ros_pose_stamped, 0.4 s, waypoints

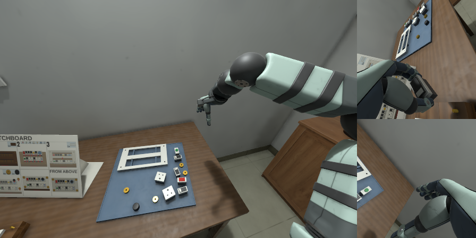R 511 -231 1128, 0 0 -100, 100 0 0, 81, tips 13 -10 103, 18 89 104, 3 90 105, -11 90 102. L 310 513 907, 12 0 -99, -53 84 -7, 39, tips 13 -14 104, 20 -65 105, 6 -64 105, -8 -36 47. Base. Camera 138 -21 1414, 78 -21 -59, -26 -97 0
right_pose: {position: {x: 0.5114, y: -0.2311, z: 1.1278}, orientation: {x: -0.707, y: -0.707, z: 0.001, w: 0.000}}
right_gripper: {position: 0.0806}
right_thumb: {thumb_x: 0.0125, thumb_y: -0.0103, thumb_z: 0.1033}
right_index: {index_x: 0.0178, index_y: 0.0890, index_z: 0.1043}
right_middle: {middle_x: 0.0033, middle_y: 0.0896, middle_z: 0.1053}
right_ring: {ring_x: -0.0106, ring_y: 0.0899, ring_z: 0.1022}
left_pose: {position: {x: 0.3099, y: 0.5131, z: 0.9069}, orientation: {x: -0.278, y: 0.959, z: -0.019, w: 0.057}}
left_gripper: {position: 0.0385}
left_thumb: {thumb_x: 0.0132, thumb_y: -0.0137, thumb_z: 0.1045}
left_index: {index_x: 0.0199, index_y: -0.0655, index_z: 0.1053}
left_middle: {middle_x: 0.0056, middle_y: -0.0641, middle_z: 0.1049}
left_ring: {ring_x: -0.0082, ring_y: -0.0361, ring_z: 0.0469}
base: {forward: 0.0000, left: 0.0000, turn_left: 0.000}

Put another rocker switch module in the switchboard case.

right_pose: {position: {x: 0.5112, y: -0.2314, z: 1.1275}, orientation: {x: -0.707, y: -0.707, z: 0.000, w: 0.001}}
left_pose: {position: {x: 0.3119, y: 0.5956, z: 0.9035}, orientation: {x: -0.518, y: 0.853, z: -0.003, w: 0.073}}
left_gripper: {position: 0.0244}
left_thumb: {thumb_x: 0.0131, thumb_y: -0.0269, thumb_z: 0.1023}
left_index: {index_x: 0.0195, index_y: -0.0604, index_z: 0.1049}
left_middle: {middle_x: 0.0054, middle_y: -0.0555, middle_z: 0.1029}
left_ring: {ring_x: -0.0082, ring_y: -0.0352, ring_z: 0.0477}
base: {forward: -0.0001, left: 0.0001, turn_left: 0.000}
